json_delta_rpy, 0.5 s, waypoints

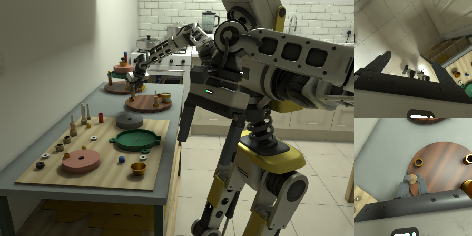R 181 -796 115, 11 -56 -82, -98 -19 0, 20. L 396 281 311, 30 6 -95, 21 -98 0, 110. Base. Camera 676 720 575, -42 -83 -37, -89 45 2

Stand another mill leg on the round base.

{"right": {"position": {"x": -18.6, "y": -27.6, "z": -12.1}, "rotation": {"roll": -0.3, "pitch": 0.0, "yaw": -0.2}, "grip": 0.00}, "left": {"position": {"x": 0.1, "y": 0.0, "z": 0.0}}}
